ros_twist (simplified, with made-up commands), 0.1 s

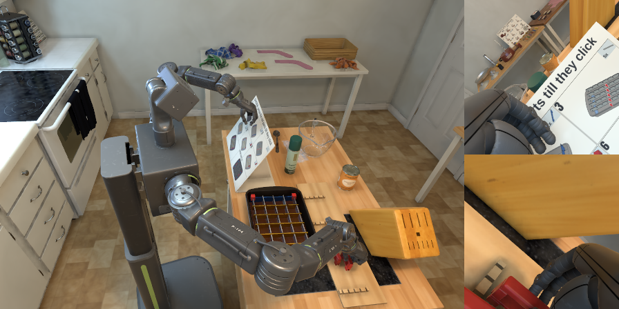R 587 -401 977, -5 1 -100, 97 -25 -5, 9, tips 12 30 104, 20 51 105, 6 51 105, -8 34 49, -18 33 44. L 443 226 1173, 5 -3 -100, -90 43 -6, 9, tips 13 -29 104, 20 -50 106, 5 -50 105, -8 -33 55, -18 -33 50. Base. Camera -1 -769 1894, 27 72 -64, 94 -33 3

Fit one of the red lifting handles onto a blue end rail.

right_twist: {linear: {x: -0.022, y: 0.073, z: 0.155}, angular: {x: 0.00, y: -0.01, z: 0.30}}
right_gripper: {position: 0.000}
right_thumb: {thumb_x: 0.000, thumb_y: 0.000, thumb_z: 0.000}
right_index: {index_x: 0.000, index_y: 0.000, index_z: 0.000}
right_middle: {middle_x: 0.000, middle_y: 0.000, middle_z: 0.000}
right_ring: {ring_x: 0.000, ring_y: 0.000, ring_z: 0.000}
right_little: {little_x: 0.000, little_y: 0.000, little_z: 0.000}
left_twist: {linear: {x: 0.000, y: 0.000, z: 0.000}, angular: {x: 0.00, y: 0.00, z: 0.00}}
left_gripper: {position: 0.009}
left_thumb: {thumb_x: 0.000, thumb_y: 0.000, thumb_z: 0.000}
left_index: {index_x: 0.000, index_y: 0.000, index_z: 0.000}
left_middle: {middle_x: 0.000, middle_y: 0.000, middle_z: 0.000}
left_ring: {ring_x: 0.000, ring_y: 0.000, ring_z: 0.000}
left_little: {little_x: 0.000, little_y: 0.000, little_z: 0.000}
cmd_vel: {linear: {x: 0.000, y: 0.000}, angular: {z: 0.00}}
